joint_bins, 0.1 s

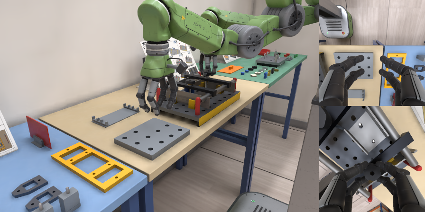R joints -35 -29 92 36 137 124 -148, 402 31 1003, 0 0 -100, 76 -65 0, 15, tips 19 -14 146, 18 17 146, -18 16 145, -18 -14 145. L joints 66 -11 70 55 63 -152 -94, 253 587 1047, 0 0 -100, 1 100 0, 36, tips 18 26 146, 18 -26 146, -18 -26 146, -18 26 146. Torso joints 843. Base. Camera -172 1105 1322, 58 -72 -38, -78 -63 -1

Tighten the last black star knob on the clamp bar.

128 129 126 131 126 132 135 1 128 126 130 128 131 130 128 131 131 128 125 131 128 127 131 126 128 128 128 73 128 128 128 128 128 128 128 128 128 128 128 128 126 128 128 128
